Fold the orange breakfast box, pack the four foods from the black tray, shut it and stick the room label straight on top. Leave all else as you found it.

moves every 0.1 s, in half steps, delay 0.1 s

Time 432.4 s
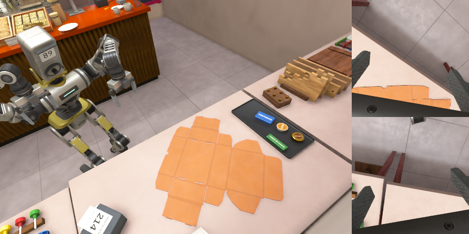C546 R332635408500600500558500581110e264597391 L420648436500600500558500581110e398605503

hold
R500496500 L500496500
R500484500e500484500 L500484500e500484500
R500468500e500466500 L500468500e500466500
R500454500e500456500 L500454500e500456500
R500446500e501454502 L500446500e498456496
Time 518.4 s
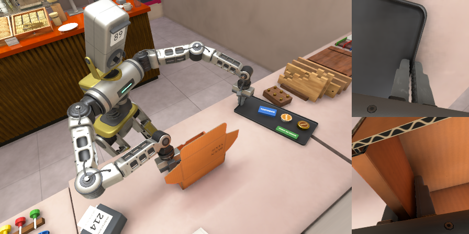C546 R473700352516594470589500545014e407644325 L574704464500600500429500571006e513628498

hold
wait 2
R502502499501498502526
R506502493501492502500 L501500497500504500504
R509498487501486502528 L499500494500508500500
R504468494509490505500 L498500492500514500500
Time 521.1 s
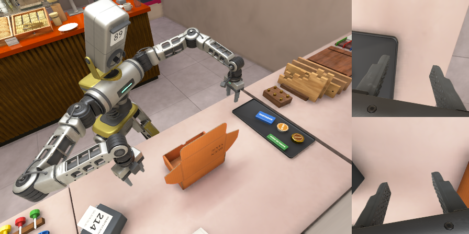C546 R430674341501600499557500582060e359630323 L553682458501600500461500592059e507612514

R461500487 L407450490501516502500
R487500495501496502500 L410452491501514502504e477476532
L422456492501512502500
L436464494501510502500
L463478495
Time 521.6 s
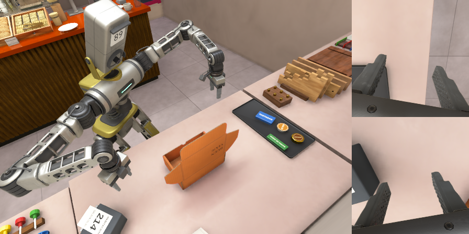C546 R423674339500600500550500587060e353629325 L530669456501600500473500596068e502606522

L486494498
hold
hold
B499500501
B494500507
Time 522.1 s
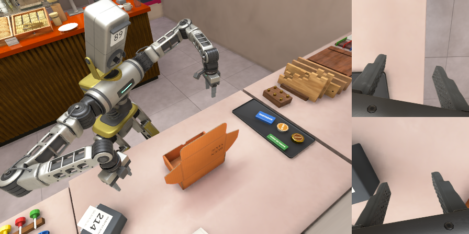C546 R423674339499600500550500586060e354629325 L526668455500600501475499597068e502606522

B484500520
L499498503 B472499534
R499498503 L498498505 B461498548
B452498558
R501500502 B446497567
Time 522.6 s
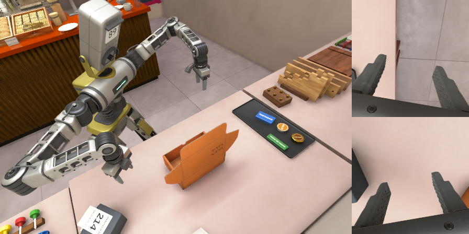C546 R424674353499600500536500593060e357629327 L507668484500600501459499591068e476606543

L499500503 B442496572
B440496575
B440496574
B443496571
B448496564
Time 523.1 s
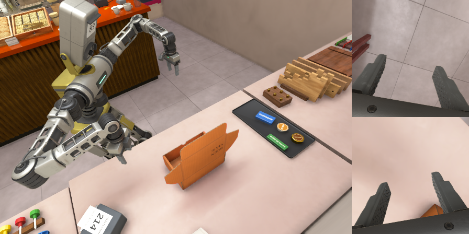C546 R420674373499600500512500599060e362629332 L468668521500600500438500578068e418606573

B456497555
L501500497500500500500 B465498544
B476499531
R501502497 B487500517
L504500498 B499500507
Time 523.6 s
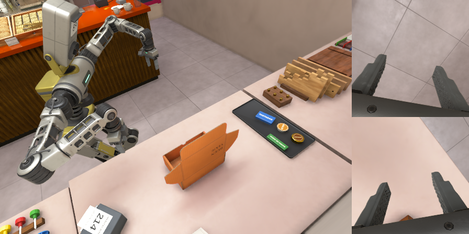C546 R416674384500600500497500600060e364629335 L441668537500600500427500569068e385606581

B511500508
R502500499 L504502498 B523501516
B534501526
L501502502 B544502535
B552502542
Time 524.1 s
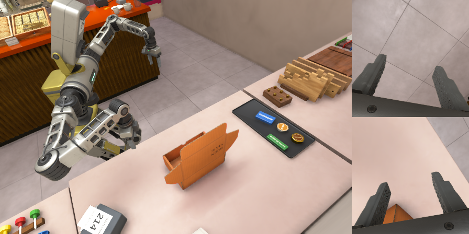C546 R435674390500600500490500599060e387629338 L449668545500600500422500563068e390606585

B559503547
R501500502 L501502502 B563503551
B566503553
R501500502 B566503553
B565503552
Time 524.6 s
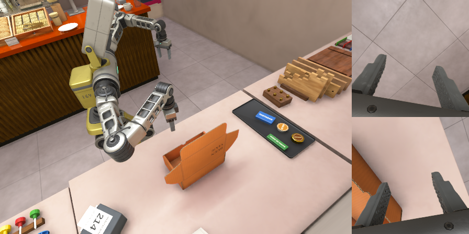C546 R485674417500600500469500595060e443629353 L467668571500600500411500546068e400606597

B561503549
B555503544
B547502537
B537501530
B527500522
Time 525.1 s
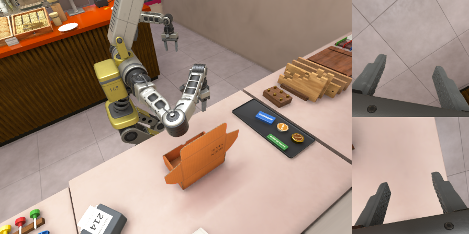C546 R515674440499600499457500590060e487629374 L476668590500600500406500533068e406606607

L499498498 B516500513
R497500497 B505500504
B500500495
B500500488
B502500482
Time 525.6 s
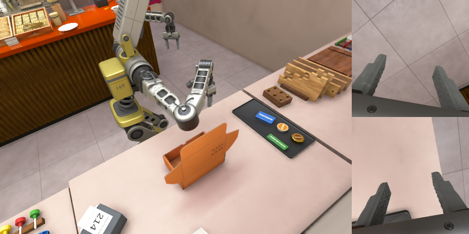C546 R518674441500600499457500590060e491629376 L480668592500600500406500533068e409606609

B503500476
L502500499 B504500470
B504500464
L502500499 B505500458
R499500498 B505500452
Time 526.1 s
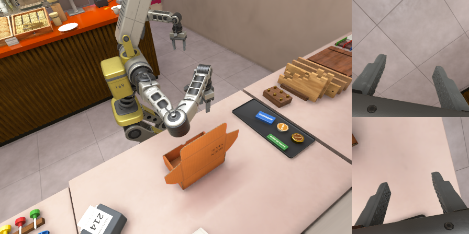C546 R514674430500600500467500594060e479629368 L493668584500600500410500544068e426606610

B506500447
B506499442
L502500499 B506499437
B507500433
B507500429
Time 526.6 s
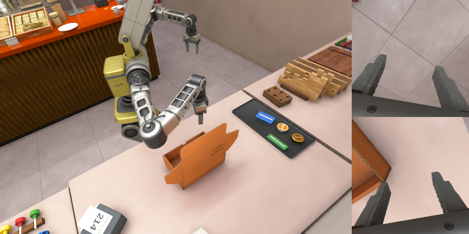C546 R503674411500600500489500599060e455629358 L517668565500600500422500562068e457606605

R500500500 B508499425
R499500498 B508499422
B508500420
R500500500500502500500 B508500418
B509499416
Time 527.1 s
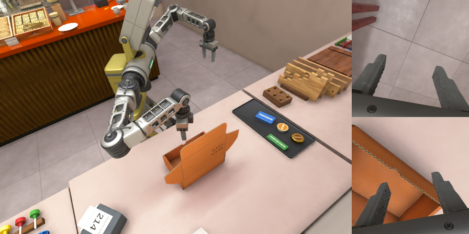C546 R482674390500600500518500598060e421629353 L540668534500600500443500582068e495606589

B509499414
R500500500 L499500498 B509499414
B509499414
B509499414
B509500415
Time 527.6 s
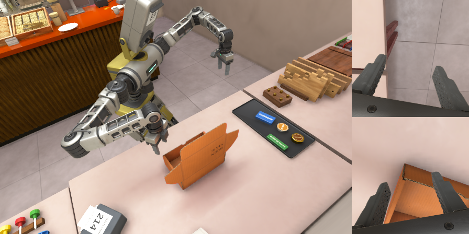C546 R454674374500600500549500587060e384629359 L555668492500600500472500596068e529606559

B509500416
B508499418
B508499420
B508499423
B508500427
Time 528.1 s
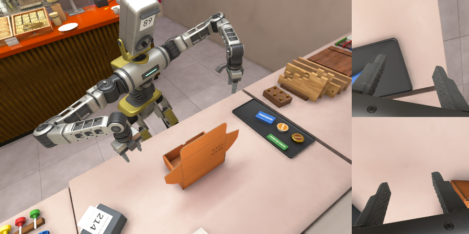C546 R423674369500600500573500568060e353629376 L555668451500600500502500600068e551606523

B507500430
B507500434
B506499438
B506499443
L501500502 B505500448
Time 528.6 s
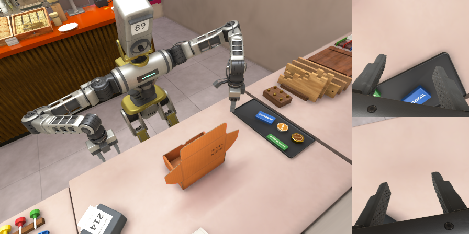C546 R399674371500600500587500549060e332629395 L547668420500600500526500596068e559606490

B505500454
B504500460
R502500499 B504500466
R502500499500498500500 B503500471
B502500477
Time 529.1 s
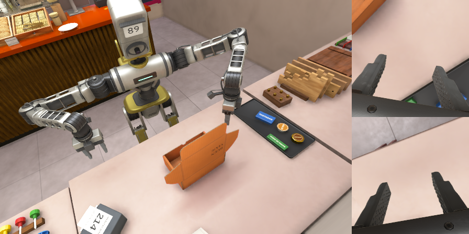C546 R386674376500600500593500536060e322629408 L539668402500600500540500592068e561606471

L501500502 B501500484
B501500491
R502500499
hold
hold
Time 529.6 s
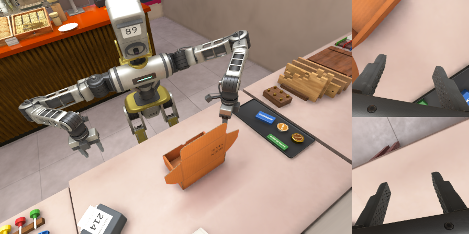C546 R383674377500600500594500534060e320629411 L536668399500600500543500590068e561606466

hold
hold
L536510497498500496500
L574520494497502493500
L597526495495502489500
L603526494494502487500
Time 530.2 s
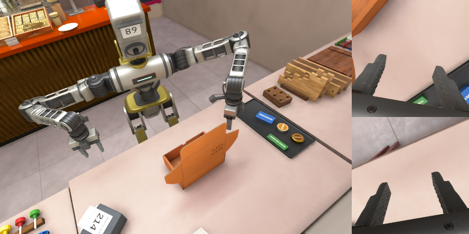C546 R383674377500600500594500534060e321629411 L549671398505600498544500590068e563610469

L607526493494502487500
L607528493495502489500
L607528493492502488500
L607528493492502488500
L606526491494502487500
